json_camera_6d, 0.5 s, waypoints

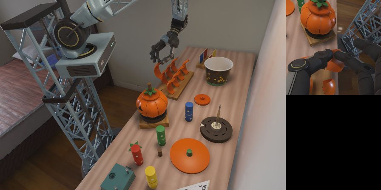R 114 -214 1111, -41 91 1, -86 -39 34, 0, tips 0 -12 175, 30 51 178, 0 11 175, -30 50 178. Base. Camera 818, -14 -76 -64
{"arm": {"position": [0.114, -0.214, 1.111], "rotation": [-0.311, -0.132, -0.941, -0.856, -0.392, 0.338], "gripper": 0.000, "thumb": [0.000, -0.012, 0.175], "index": [0.030, 0.051, 0.178], "middle": [0.000, 0.011, 0.175], "ring": [-0.030, 0.050, 0.178]}, "base": [0.000, 0.000, 0.000]}

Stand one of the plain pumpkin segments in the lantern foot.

{"arm": {"position": [0.141, -0.233, 1.015], "rotation": [-0.656, -0.120, -0.745, -0.560, -0.585, 0.587], "gripper": 0.000, "thumb": [0.000, -0.005, 0.172], "index": [0.030, 0.051, 0.179], "middle": [0.000, -0.002, 0.169], "ring": [-0.030, 0.050, 0.178]}, "base": [0.000, 0.000, 0.000]}
